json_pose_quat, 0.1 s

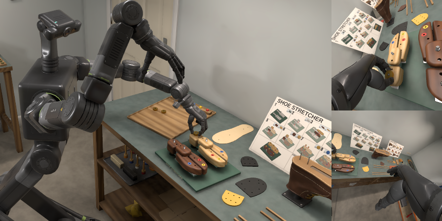R 423 -306 578, 0 0 -100, 100 0 0, 96, tips 15 -12 123, 21 106 124, 4 106 125, -13 107 122, -28 104 102. L 636 146 102, 1 0 -100, -92 40 0, 19, tips 20 -30 124, 24 -65 126, 6 -62 125, -10 -43 56, -22 -42 51. Base. Camera 364 -1353 1022, 7 88 -47, 100 -5 6
{"right": {"position": [0.423, -0.306, 0.578], "rotation": [0.000, -0.707, -0.707, 0.001], "gripper": 0.096, "thumb": [0.015, -0.012, 0.123], "index": [0.021, 0.106, 0.124], "middle": [0.004, 0.106, 0.125], "ring": [-0.013, 0.107, 0.122], "little": [-0.028, 0.104, 0.102]}, "left": {"position": [0.636, 0.146, 0.102], "rotation": [0.003, -0.549, 0.836, 0.000], "gripper": 0.019, "thumb": [0.020, -0.030, 0.124], "index": [0.024, -0.065, 0.126], "middle": [0.006, -0.062, 0.125], "ring": [-0.010, -0.043, 0.056], "little": [-0.022, -0.042, 0.051]}, "base": [0.000, 0.000, 0.000]}

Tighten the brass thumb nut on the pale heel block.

{"right": {"rotation": [0.001, -0.707, -0.707, 0.001]}, "left": {"position": [0.636, 0.145, 0.102], "rotation": [0.003, -0.459, 0.888, 0.000], "gripper": 0.004, "thumb": [0.011, -0.059, 0.112], "index": [0.021, -0.046, 0.119], "middle": [0.006, -0.051, 0.119], "ring": [-0.011, -0.042, 0.056], "little": [-0.021, -0.042, 0.051]}}
